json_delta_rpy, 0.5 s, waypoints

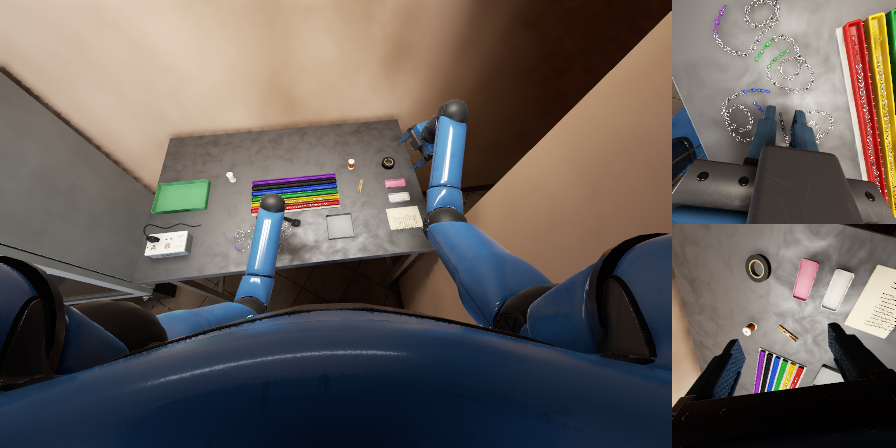R 696 -292 240, 29 21 -93, -82 -45 -35, 94. L 495 242 66, 12 30 -95, 93 -36 0, 20. Camera 93 -2 887, 45 -2 -89, -4 -100 0

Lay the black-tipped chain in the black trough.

{"right": {"position": {"x": -0.1, "y": -0.3, "z": -0.1}}, "left": {"position": {"x": 4.6, "y": 10.3, "z": -47.7}, "rotation": {"roll": 0.1, "pitch": 0.2, "yaw": -1.3}}}
